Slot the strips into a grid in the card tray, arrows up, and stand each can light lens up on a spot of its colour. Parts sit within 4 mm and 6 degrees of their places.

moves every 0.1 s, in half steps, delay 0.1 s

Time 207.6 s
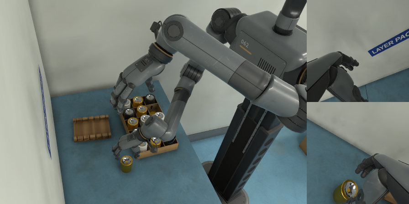C546 R496773429499600500400499496062t517507624i527586625m506586625r487540567e564714508 L499643395501600500585499553096t517513622i529394623m506393625r482393621e595616364

R503542502e495498496
R500536500
R500522500
hold
hold
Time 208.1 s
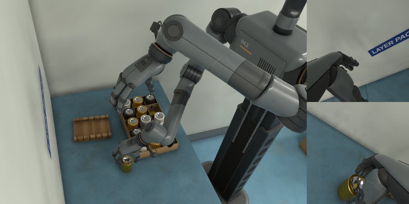C546 R496780429500600500400500496062t517507624i527586625m506586625r487540567e564713507 L499643395501600500585499553096t517513622i529394623m506393625r482393621e595616364

hold
Rt500505500i499494500m500495500
hold
Rt500505500m500495500
Rt500504500i500495500m500495500
Rt500504500i500495500m500495500
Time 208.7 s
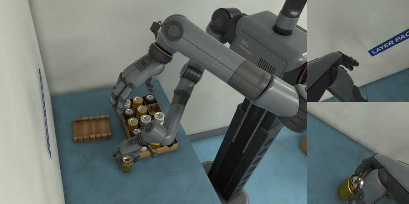C546 R496780429500600500400500496051t517512624i527580625m506580625r487540567e564713507 L499643395501600500585499553096t517513622i529394623m506393625r482393621e595616364

Rt500504500i500495500m500495500
Rt500501500i500499500m500499500
Rt501508499i500497500m500497499r500500499
Rt501516498i500494499m500494498r500500497
Rt501521497i499491499m500491498
R500488500t501519497m500491498r500500497
R500468500t502520497i499489499m500489498r500500497
